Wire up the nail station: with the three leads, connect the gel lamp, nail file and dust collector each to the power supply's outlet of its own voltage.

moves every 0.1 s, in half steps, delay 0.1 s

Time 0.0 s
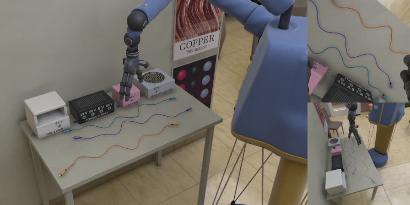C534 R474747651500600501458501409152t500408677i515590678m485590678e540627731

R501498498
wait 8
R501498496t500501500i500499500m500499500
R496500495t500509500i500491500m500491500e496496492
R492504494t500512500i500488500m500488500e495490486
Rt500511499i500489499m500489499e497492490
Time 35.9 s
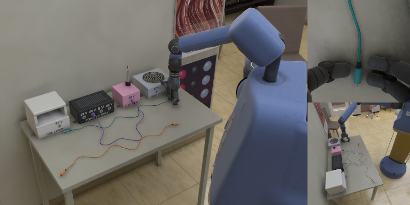C534 R531813719500600500476500597023t500477658i515522659m485522660e625680690

Rt500503499i500497499m500497499
Rt500509497i500493498m500493498
Rt500514493i500488495m500488495
R501502496i500490496
Rt500508497i500492498m500492498
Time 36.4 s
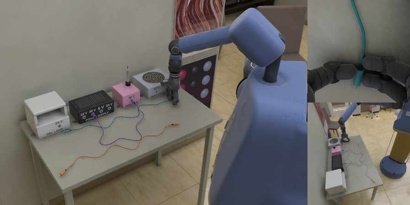C534 R531814720500600500476500597006t500486654i515514656m485515656e625680690

Rt500508497m500492498
Rt500509497i500492498m500491498
Rt500510496i500491497m500490497
hold
R501498496t500511495i500490496m500489496
R498482496
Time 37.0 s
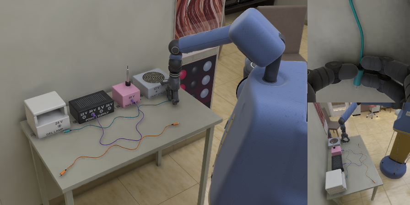C534 R531813719500600500476500597003t500487656i515513658m485514658e625680690

R494464495500496500500
R492456494500476500500t500512493i500489495m500488495
R492462494500454500500
R494470495500436500500
R492476497500428500500
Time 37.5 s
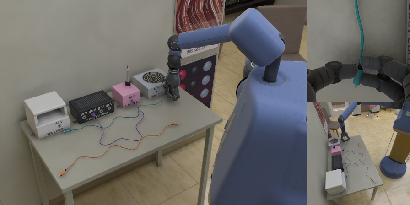C534 R529806719500600500455500589003t500487657i515512659m485513659e626679690

R492476497500426500500
R492478497501426498500
R491480495503426500500
R486482495502426501500
R485488493500426500500e481494505
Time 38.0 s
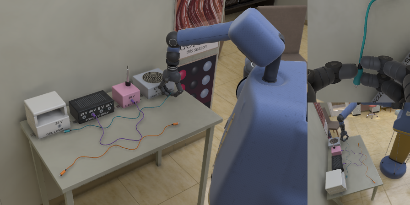C534 R527801718500600500409500542003t500487657i515512659m485513659e625679690

R482496494500424500500
R479500494501426498500
R482504494501426498500
R481502493502426501500
R482502494502426501500
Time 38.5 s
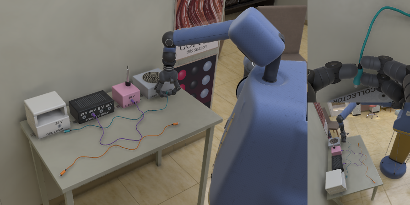C534 R522801718500600500403500476003t500487657i515512659m485513659e620679691

R477504497502434501500
R472504501500446500500
R470506512500468500500
R473506522e459500504
R483502515502498501500
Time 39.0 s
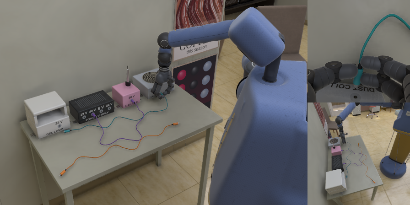C534 R515804719500600500423500436003t500487657i515512659m485513659e614680692

R494496505
hold
hold
hold
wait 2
R500496497t500512494
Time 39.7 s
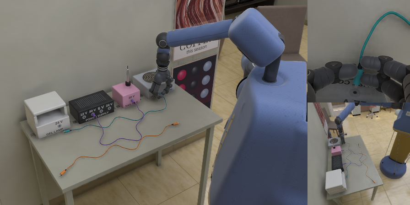C534 R513804721500600500423500436003t500487657i515512659m485513659e611679692

Rt500509495i500492496m500491496
hold
Rt500509495
hold
R500496500498500499500
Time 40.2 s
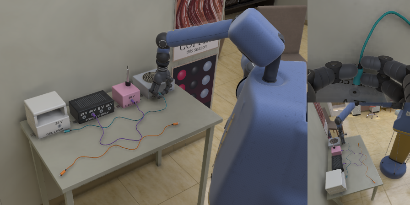C534 R513804721500600500423500436003t500487657i515512660m485513659e611679692

R498496503
R495496506498500499500
R495496506498500496500
R495496506
R495496506
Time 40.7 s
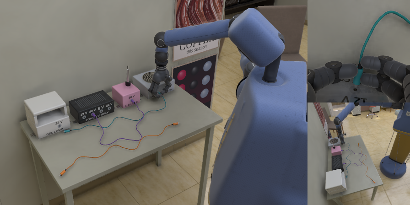C534 R512804722502600498424500436003t500487657i515512660m485513659e608679692

R497496508
R495494506
R494496508
R493496509t500510494m500490495
R493496509t500512493i500489494m500488494
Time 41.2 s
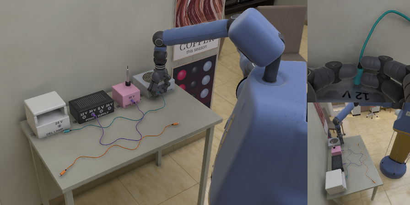C534 R511804725502600498424500436003t500487657i515512659m485513660e605679692

R491496511t500514492i500488494m500487494
R490496513
R491496511
Rm500486493
R494496508
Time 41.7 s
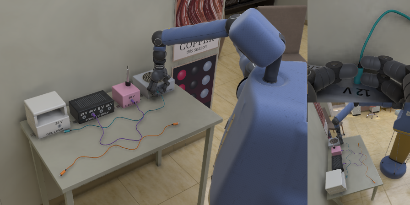C534 R510804726502600498424500435003t500487658i515512660m485513660e603680692

R498496503
R500496500
R502496497
R504496495
hold
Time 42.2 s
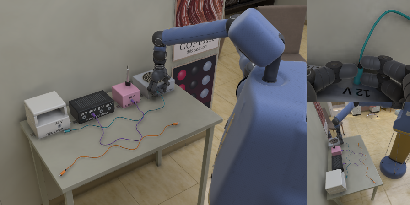C534 R510804726502600498424500435002t500487658i515511660m485513660e604680693

hold
R500496497
Rt500507495i500494496m500493496
Rt500497499i500503499m500501499
R501498498t500492501i500508501m500506500
Rt500492502i500509501m500507500
Rt500493501m500506500
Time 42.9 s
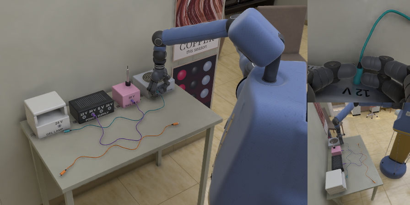C534 R510804726502600498424500436008t500484658i515514659m485515660e604680693

Rt500498500i500502500m500502500
hold
hold
hold
R499478489t500492500i500508500m500508500
R492460478
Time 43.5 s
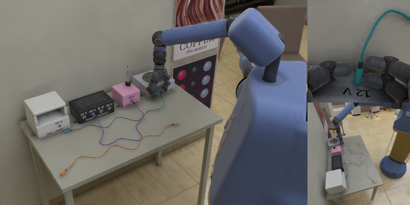C534 R510804726502600498423500436019t500478659i515520660m485520660e604680692

R470454457
R445462437
R419476422e433498499
R406488415e413496498
R400494410500498500500
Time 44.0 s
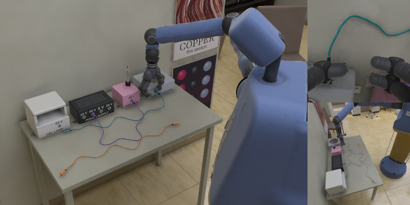C534 R496796712502600499424500436035t500470659i515528660m485528660e599678693

R402494411
R403494413
R402494411
R400494413
R399494415e392476472
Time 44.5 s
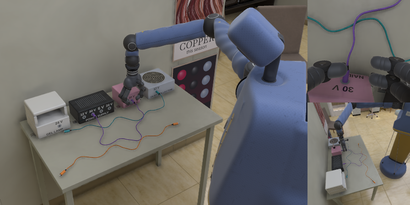C534 R470795690502600499424501435035t500470659i515528660m485528660e575679690

R398494419500498503500e389464470
R396492422
R395496426
R390494430e384492451
R387494430e382488444
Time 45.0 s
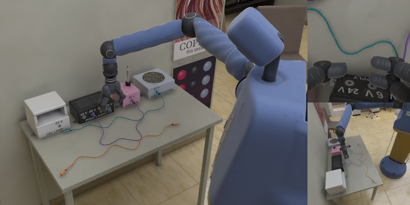C534 R439795669501600499424500434035t500470659i515528660m485528660e541674680

R389492432
R390494433502500501500
R390494433
R390496430
R391502431
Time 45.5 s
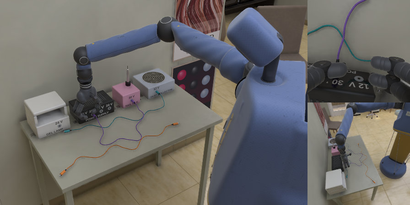C534 R412795654501600499424500435035t500470659i515528660m485528660e518674666

R401514439502498504500
R419524448e414500416
R445530463e434502431
R466524476
R489522489
